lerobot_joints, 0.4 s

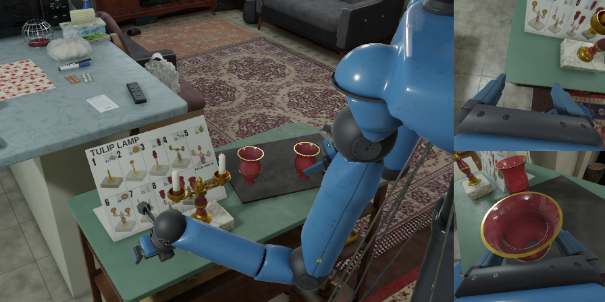R joints 56 2 78 58 -87 82, 432 -389 785, 69 50 -53, 59 -81 0, 94. L joints 25 5 106 27 -88 133, 533 327 879, 51 -27 -82, -45 -89 2, 94. Torso joints 678. Base. Camera -124 999 1783, 46 -71 -54, -84 -55 0
{"right_j1.pos": 55.8, "right_j2.pos": 2.3, "right_j3.pos": 78.4, "right_j4.pos": 58.5, "right_j5.pos": -87.2, "right_j6.pos": 81.7, "right_grip.pos": 100, "left_j1.pos": 24.8, "left_j2.pos": 4.8, "left_j3.pos": 106.4, "left_j4.pos": 26.7, "left_j5.pos": -88.3, "left_j6.pos": 133.3, "left_grip.pos": 100, "t1.pos": 678.0, "forward.pos": 0.0, "left.pos": 0.0, "turn_left.pos": 0.0}

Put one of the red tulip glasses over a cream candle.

{"right_j1.pos": 55.7, "right_j2.pos": 2.2, "right_j3.pos": 78.1, "right_j4.pos": 58.5, "right_j5.pos": -86.8, "right_j6.pos": 81.3, "right_grip.pos": 94, "left_j1.pos": 24.8, "left_j2.pos": 4.8, "left_j3.pos": 106.4, "left_j4.pos": 26.7, "left_j5.pos": -88.3, "left_j6.pos": 133.3, "left_grip.pos": 100, "t1.pos": 678.0, "forward.pos": 0.0, "left.pos": 0.0, "turn_left.pos": 0.0}
